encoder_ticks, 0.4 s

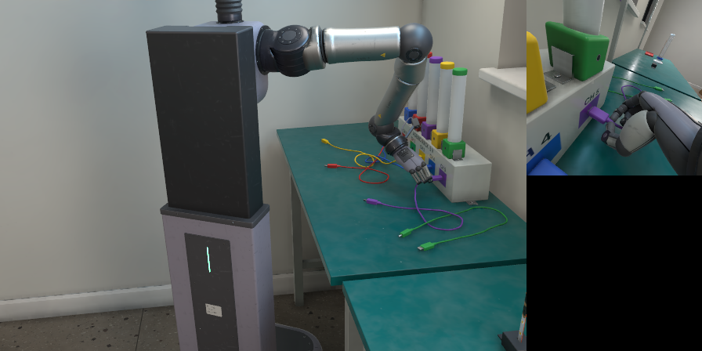R joints 124 76 -2 116 51 83 35, 224 -480 36, 22 -49 -84, -87 -49 5, 0, tips 15 30 90, 16 44 92, 6 36 59, -8 34 53. Torso joints 817. Base. Camera -1225 -650 653, 84 38 -38, 39 -92 -5
3457,2917,2020,3363,2628,2997,2446,0,15,30,90,16,44,92,6,36,59,-8,34,53,817,0,0,2048

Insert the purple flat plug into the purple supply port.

3458,2914,2024,3343,2636,2988,2427,0,15,37,87,17,38,89,6,36,56,-8,34,50,817,0,0,2048
